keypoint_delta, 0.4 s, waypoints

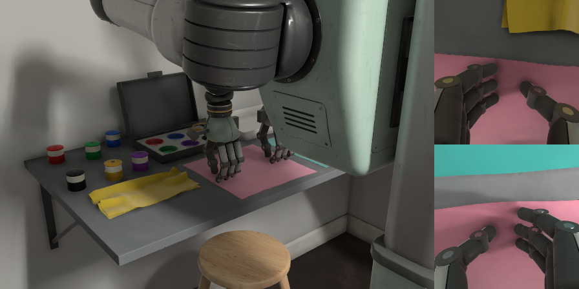R 149 460 1142, 0 100 -1, 60 -1 -80, 22, tips 0 -23 145, 23 22 146, 0 17 147, -23 18 146. L 5 460 1030, 1 100 -1, -60 1 80, 28, tips 0 26 145, 23 -20 147, 0 -19 147, -23 -17 147. Base. Camera 479, 0 35 94, 100 1 0

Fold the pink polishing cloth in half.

R501503499505499492495499506t500501500i500501500m500492500r500494500 L500502500506501492495501507t500499500i500502500m500509500r500508500 B500500500
